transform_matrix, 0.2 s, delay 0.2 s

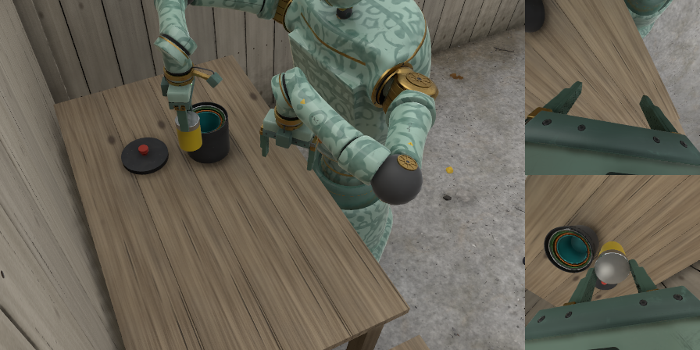R 521 -73 227, 1 1 -100, 57 82 1, 58. L 371 151 195, 1 0 -100, -56 83 0, 104. Base. Camera 866 805 1090, -35 -54 -76, -84 55 0
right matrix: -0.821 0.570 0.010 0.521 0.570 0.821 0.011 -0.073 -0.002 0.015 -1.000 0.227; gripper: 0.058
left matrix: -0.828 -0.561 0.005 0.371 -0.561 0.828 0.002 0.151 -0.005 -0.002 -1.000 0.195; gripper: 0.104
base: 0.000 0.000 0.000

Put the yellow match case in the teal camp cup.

right matrix: -0.821 0.571 0.002 0.460 0.571 0.821 0.008 -0.129 0.003 0.008 -1.000 0.242; gripper: 0.049
left matrix: -0.828 -0.561 0.006 0.371 -0.561 0.828 0.003 0.151 -0.007 -0.001 -1.000 0.195
